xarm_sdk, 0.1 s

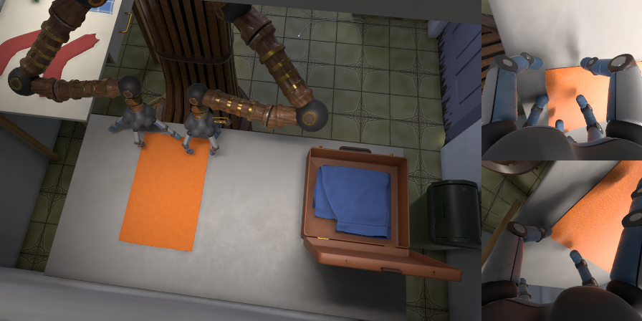R 396 -108 35, 27 0 -96, 96 2 27, 60, tips 0 -40 179, 146 0 158, 0 40 179, -146 0 157. L 392 144 31, 28 1 -96, 63 75 19, 105, tips 0 62 179, 62 0 179, 0 -62 179, -62 0 179. Base. Camera 953 423 1477, -33 -7 -94, -15 99 -2
right.set_servo_cartesian([395.9, -108.4, 35.4, 164.3, 0.2, 91.2])
right.set_gripper_position(260)
right.move_thumb(0.0, -39.8, 179.0)
right.move_index(145.6, 0.1, 158.0)
right.move_middle(0.3, 39.6, 178.6)
right.move_ring(-146.0, 0.1, 157.5)
left.set_servo_cartesian([392.5, 144.2, 31.4, 169.0, 11.9, 137.8])
left.set_gripper_position(455)
left.move_thumb(0.0, 61.9, 178.5)
left.move_index(62.1, 0.0, 178.7)
left.move_middle(0.0, -62.3, 178.9)
left.move_ring(-62.5, -0.1, 178.7)
base.move(0.0, 0.0, 0.0)

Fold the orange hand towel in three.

right.set_servo_cartesian([395.9, -108.9, 38.8, 164.8, 0.5, 91.7])
right.set_gripper_position(262)
right.move_thumb(0.0, -40.3, 179.1)
right.move_index(146.2, 0.2, 157.6)
right.move_middle(0.3, 40.3, 178.6)
right.move_ring(-145.9, 0.1, 157.7)
left.set_servo_cartesian([392.4, 143.8, 35.8, 169.6, 11.7, 137.9])
left.set_gripper_position(458)
left.move_thumb(0.0, 62.0, 178.5)
left.move_index(63.0, -0.1, 179.1)
left.move_middle(-0.1, -62.7, 178.2)
left.move_ring(-62.4, -0.2, 178.8)
base.move(0.0, 0.2, 0.0)
